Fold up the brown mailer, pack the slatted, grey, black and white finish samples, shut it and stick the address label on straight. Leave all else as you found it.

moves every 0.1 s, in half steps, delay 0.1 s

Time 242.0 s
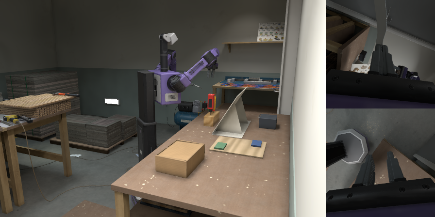C514 R603575847490597522591500542028e589529757 L569602921592512463517402512001e510526896

B500500583
L498498499 B500500581
B500500578
B500500575
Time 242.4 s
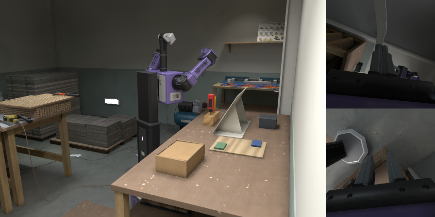C514 R585575872485597519578500563028e594529781 L534602936598512487514402516001e484526897

B500500571
B500500568
B500500563
B501500559
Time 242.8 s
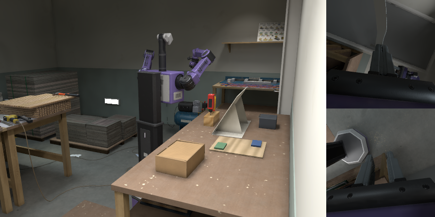C514 R566575890481597515563500577028e593529801 L503602941599512507510402518001e462526893

L503500499 B500500554
R503500499 B500500549
B500500543
B500500537
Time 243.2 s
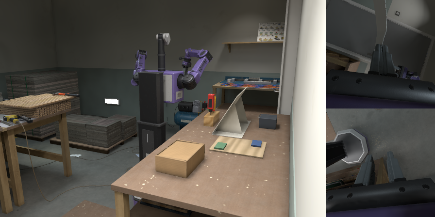C514 R549575900479597512551500586028e590529816 L479602941597512522507402519001e447526887

B500500532
R503500499 B500500526
L503498499 B500499520
L504500500500502500500 B500499513
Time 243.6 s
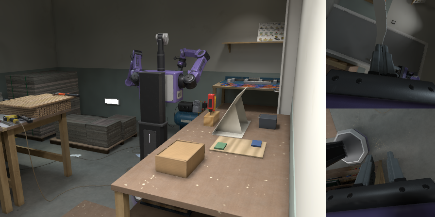C514 R539575904478597510543500590028e587529824 L465602939594512531505402520001e439526883

R503500499 B500499507
B499499502
B493499500
L500498500 B485500499
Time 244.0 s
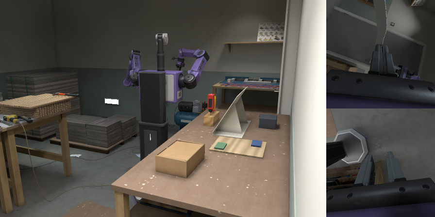C514 R537576905478597510541500591028e587529824 L463602939594512532505402520001e437526882

B476500498
B468500496
B460500496
B453500496
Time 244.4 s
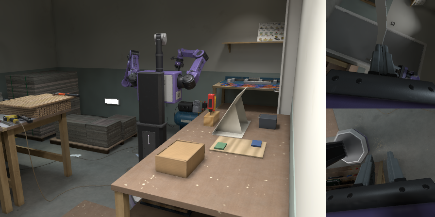C514 R532576895478597510541500591028e581529812 L458602929594512532505402520001e432526870

B447500497
B442500497
B438500497
B434500498
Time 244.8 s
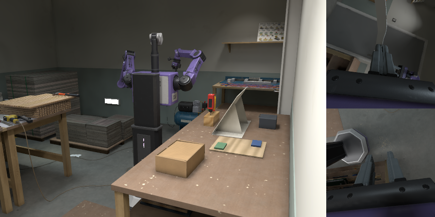C514 R525576877478597510541500591028e574529796 L451602911594512532505402520001e425526854

B430500498
B428500498
B426500499
R499498497 B426500499
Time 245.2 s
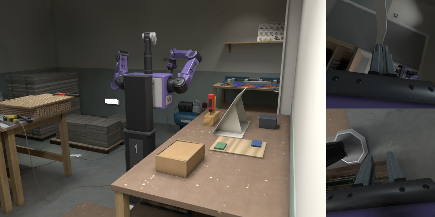C514 R511576847478597510542500591028e559529762 L438602881594512531505402520001e410526821

B428500498
B430500498
B433500498
B437501498
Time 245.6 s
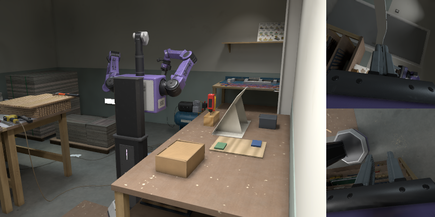C514 R500575822478597510542500591028e549529741 L426602856594512531505402520001e401526800

B442501498
B447500499
B453500501
B460500500
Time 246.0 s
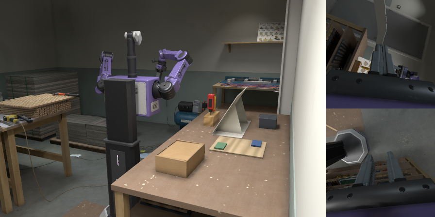C514 R489575796478597510542500591028e537529714 L415602831594512531506402520001e388526773

B467500499
B475500500
B483500500
B491500500
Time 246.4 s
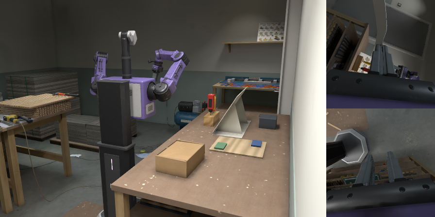C514 R483575784478597511542500591028e532529703 L410602819594512531505402520001e384526763

hold
B499500501
B499500502
B497500502
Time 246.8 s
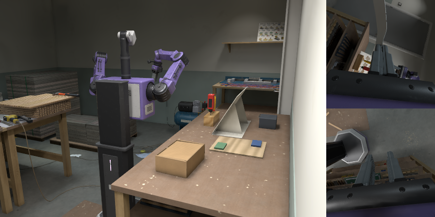C514 R483576783478597510543500591028e532529702 L410602819595512530506402520001e383526762

B496500501
B495500500
B495500500
B494500500
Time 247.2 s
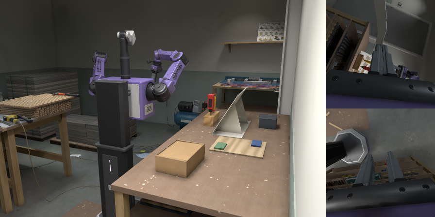C514 R482575782478597510542500591028e531529701 L408602817594512531506402520001e383526761

B493500500
B492500499
B491500499
B490500500
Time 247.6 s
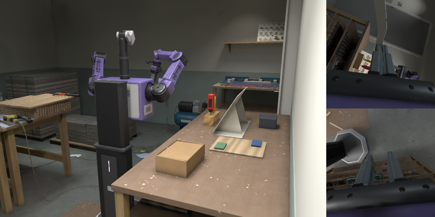C514 R481575779478597510542500591028e529529698 L407602814595512531506402520001e381526758

B490500500
B490500500
B490500499
B489500500
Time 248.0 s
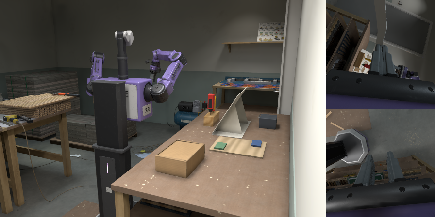C514 R479575775478597510542500591028e528529694 L405602810594512531506402520001e379526754

B489500500
B489500500
B489500499
B489500500
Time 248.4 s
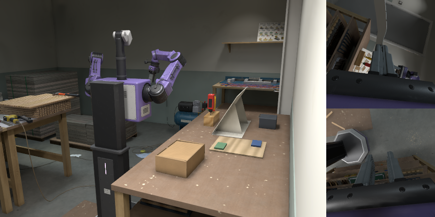C514 R477575771478597510542500591028e526529689 L403602806595512531506402520001e377526750

B489500500
B489500500
B490500500
B490500500
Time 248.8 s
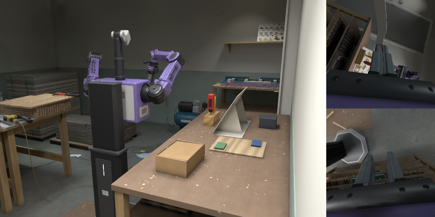C514 R475575767478597510542500591028e524529685 L402602802595512530506402520001e375526745

B491500500
B491500500
B492500500
B492500500
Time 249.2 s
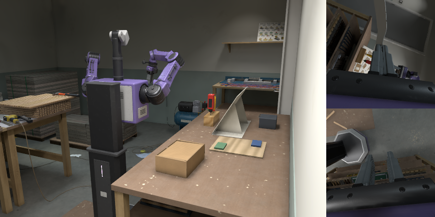C514 R474575763478597510542500591028e522529682 L400602798595512530506402520001e374526742

B493500500
B494500500
B495500500
B496500500
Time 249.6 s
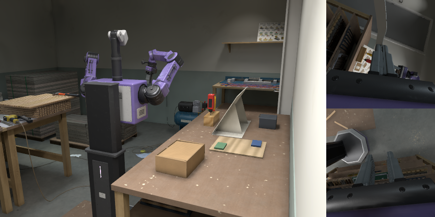C514 R472575760478597510542500591028e521529679 L399602796595512530506402520001e373526740

B496500500
hold
B498500500
hold
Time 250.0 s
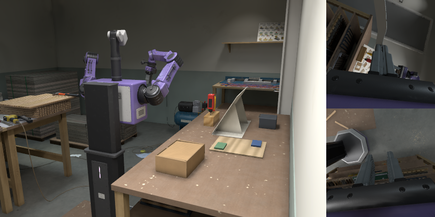C514 R472575759478597510543500591028e520529678 L398602795595512530506402520001e372526739

hold
hold
hold
hold
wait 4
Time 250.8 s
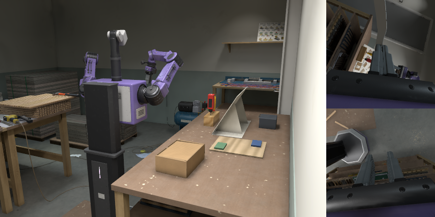C514 R472575759478597510543500591028e520529678 L398602794595512530506402520001e372526739

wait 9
R504502500 L519500490
R512504498499500497500 L543500478
R520506497499498497500 L577502464500502500500
R529508497500498496500 L600502454497502501500
R536510497498498495500 L614502446e575480474
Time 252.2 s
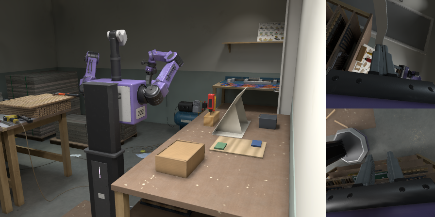C514 R474576759479597510542500591028e521529678 L406602791595511530505402520001e378523736

R542514497498498495500 L617502443497502501500e581480470
R549516496497498492500 L618502441e580484465
R553518495497496492500 L617502443498504499500e577488462
R558520495496496490500 L617504443e576490459
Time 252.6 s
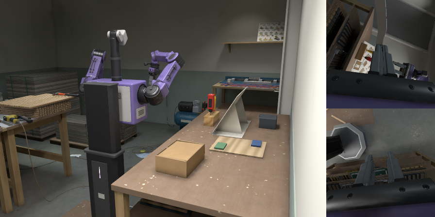C514 R481579758483598508541500591028e523530676 L427602781595512529506402521001e392520730

R562520496496496490500 L617504443497504501500
R562520495496496490500 L620504442
R564520495497496490500 L618502441e542488459
R562520495497496490500 L618502441500502500500e527490465
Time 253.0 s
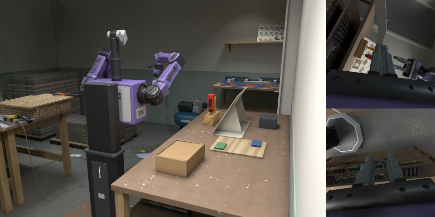C514 R490582758487599505539500592028e525530676 L445603772595513527507403522001e402519724

R562520496496496490500 L617502443498504499500e506490479
R560520496496496490500 L616502445e500494489
R559520498496496490500 L618500446497504501500e500498494
R555518498497496490500 L619500444e504502501
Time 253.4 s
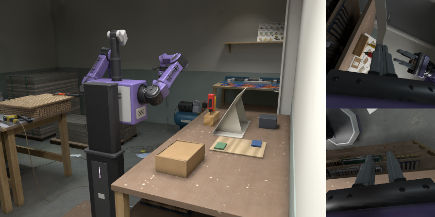C514 R503586757494600503536500593028e528531674 L468604761596513525507403523001e405518719

R549516496497496492500 L619500444e512508503
R541514495498498495500 L619500444498502499500e515514512
R534512496498498495500 L614500446498502499500e519518512
R526508500 L600500454e522518509
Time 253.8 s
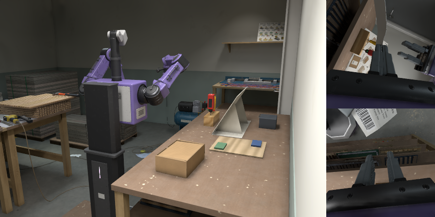C514 R511589756498600501534500594028e530532673 L489604751596514524508403524001e408520720

R520506499500498496500 L579500464500502500500e518516509
R511504500499500497500 L547498478500502500500e510512508
hold
R500500500
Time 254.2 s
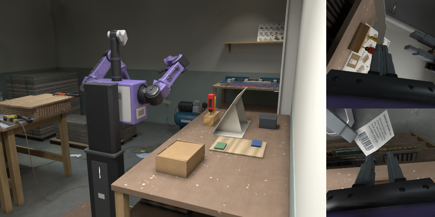C514 R514590756500600500534500594028e530532673 L502604744596514523509403524001e411522721

hold
hold
hold
hold
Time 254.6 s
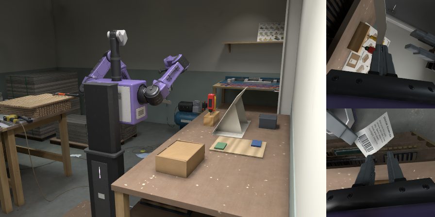C514 R514590756500600500534500594028e530532673 L502604745596514523509403524001e411522721

hold
R497498501
hold
hold
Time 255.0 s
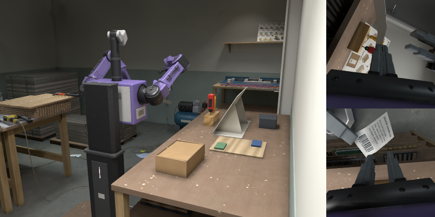C514 R514590756500600500534500594028e530532673 L502604745596514523509403524001e411522722

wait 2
B500500497
B500500492
B500500484
R501500498 B500500478
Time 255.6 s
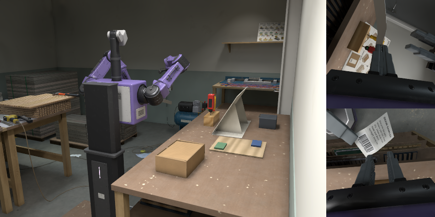C514 R516589755500600500535500594028e530532671 L503604744597514522509403524001e412522722

L503500499 B500500472
R501500496 B501500466
R501500498 L503500499 B501500460
B500500455
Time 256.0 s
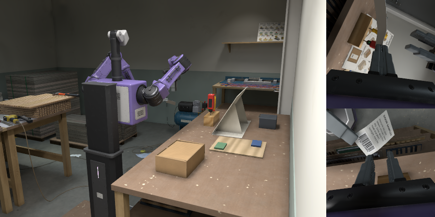C514 R525589746500600500543500590028e533532661 L512604736598514513511403523001e420522723

B500500450
B500500444
R501498498 L499498497 B501500439
R501500498 B501500435
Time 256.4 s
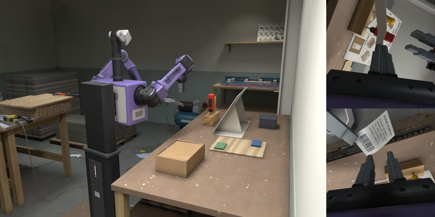C514 R540590730500600500557500582028e534532643 L525604722599514498514403521001e433522722

L501500498 B501500431
R501500498 B500500427
B500500424
B501500421
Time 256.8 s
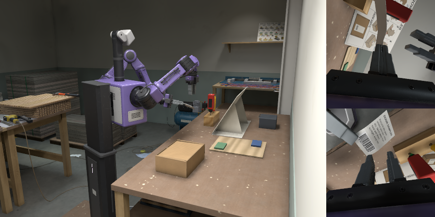C514 R554590708500600500570500571028e533532626 L538604703597514480518403518001e446522720

B501500418
B501501416
B500501415
B501501413
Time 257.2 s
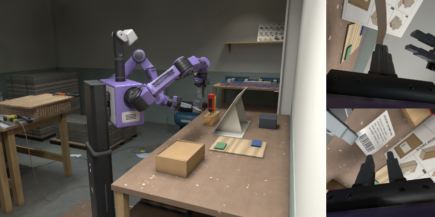C514 R567590671500600500587500550028e524532595 L550604670588514455522403513001e468522711

B500501411
L489498496500502500500 B500501411
B500501412
L484494496 B501501413
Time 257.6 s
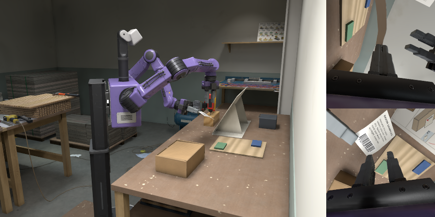C514 R571590634499600500597501526028e507531570 L555605637573515433526404507001e483521697

B501501414
B501500416
B501500418
B501500421
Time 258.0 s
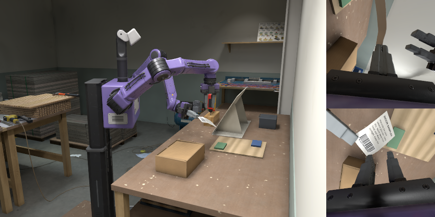C514 R563589598500600500600500501028e486531552 L548604605554515417526403500001e495521682

B501500424
L504502501 B501500427
B501500430
B502501434
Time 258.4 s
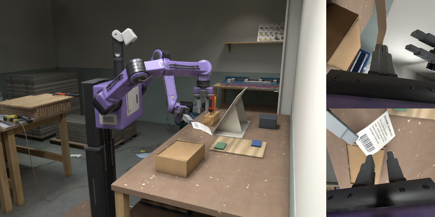C514 R548589569500600500598500478028e467532542 L536604580534514407525403494001e503522666

B502501439
B501501444
B500501448
B501501454
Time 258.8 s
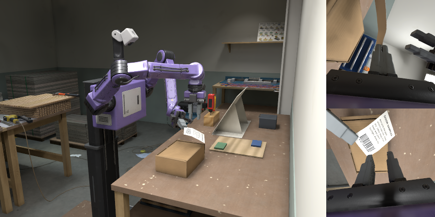C514 R534590548500600500592500462028e449532536 L524604561517515403524403490001e506522652

R503500503 L503500503 B501501460
L504500501500498500500 B501501466
B500501471
L499498502 B500501478
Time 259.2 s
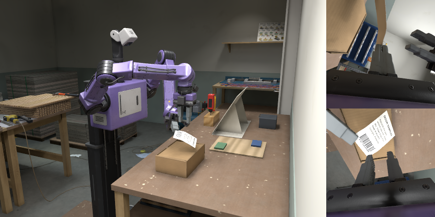C514 R523590536500600500587500451028e438532535 L514604550507515401523403487001e506522644

B500501484
R501500503 L501500503 B501501491
hold
hold
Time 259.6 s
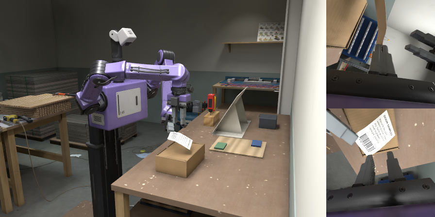C514 R518589533500600500585500448028e435532534 L510604547503515401522403486001e506522641

hold
hold
R502502505 L499504504503508493500 B500500500
R507506509500498500500 L500510506507516488500
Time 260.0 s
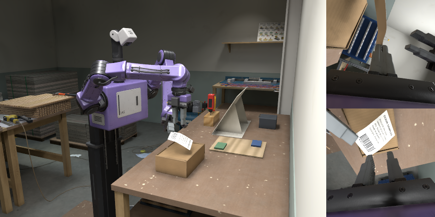C514 R519590533500600500585500448028e435532534 L510604547503515401522403486001e506522641

R514510514500496500500 L502516512509524482500
R519512518500494500500 L502518512512526481500
R519512523500494500500 L499518513511526478500
R519514523500494500500 L499516513511526478500
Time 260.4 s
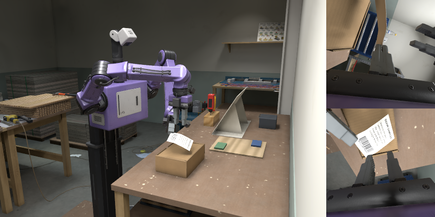C514 R521591534500600500586500449028e437533535 L510606548493519402511403480001e508522642

R516512519 L499516513510526480500
R513510516500496500500 L502516512511524483500
L502512507507516488500
L500506504505508493500
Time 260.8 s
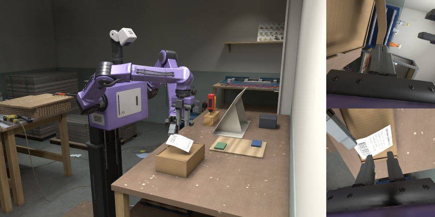C514 R524593538500600500588500452028e440534536 L510610551480528406494404473001e509522643

R500500500
hold
hold
L498506499500502500500
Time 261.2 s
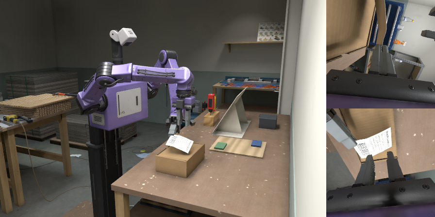C514 R524594538500600500588500452028e440534536 L510610551478529407492404472001e509522643

L496514499499504502500
L496518499
L498518499
L500520504
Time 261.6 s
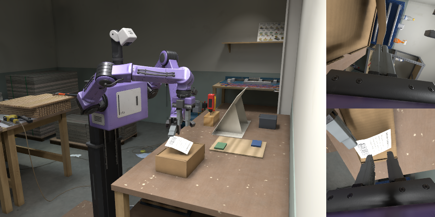C514 R524594539500600500588500452028e440534536 L510612551477529407492404472001e510523642

L501522509
L501526513
L503526514
L503524514
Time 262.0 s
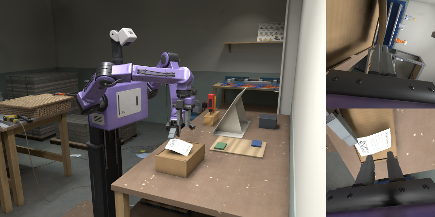C514 R524594538500600500588500452028e440534536 L510616552476529407492404472001e513526641

L502522512
L501518509
L500514506
hold
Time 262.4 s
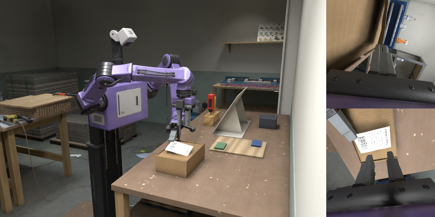C514 R524594538500600500588500452028e440534536 L510620554476529407492404472001e514528640

hold
hold
R497526490
R493552480 L500500500500500500519
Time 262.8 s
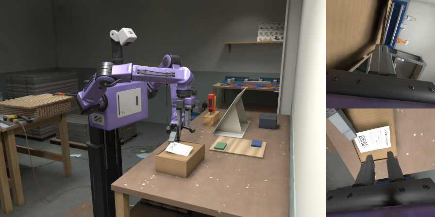C514 R524594538500600500588500452028e440534536 L510620554476529407492404472001e514528640

R488582470
R486598464
R487606463
R487606467499502497500
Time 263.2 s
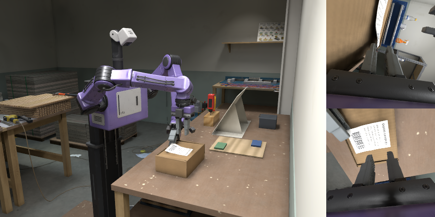C514 R522608533500600500588500452028e439541531 L510621554476529407492404472020e514529640

R491596475
R494582487
R498558495500500500500
R500536500 L501500503
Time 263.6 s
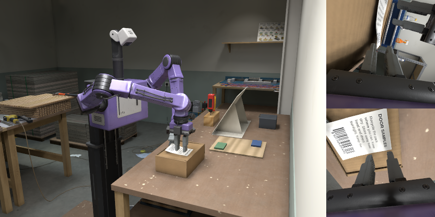C514 R521622529501600500587499452028e439546527 L510621554476529407492404472020e514529640

L503498510
L505496519
L508494533
R500500500500500500497 L511494547500500500510
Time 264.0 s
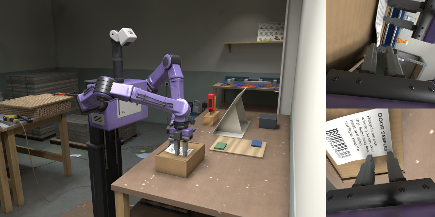C514 R521627529500600500588499452028e440548527 L511620556476529407492404472020e515528641

L516488562
L521480573
R500488504 L527464578
R503476510 L534456578
